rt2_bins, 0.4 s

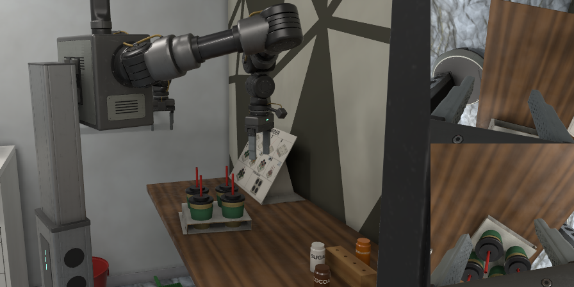R 416 -329 289, 0 -1 -100, -91 -41 1, 80. L 414 331 284, 0 0 -100, 93 -36 0, 70. Base. Camera -500 -1474 614, 54 82 -20, 83 -55 -1

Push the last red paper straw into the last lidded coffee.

1 128 128 128 128 128 128 70 128 128 128 128 128 128 93 128 128 128
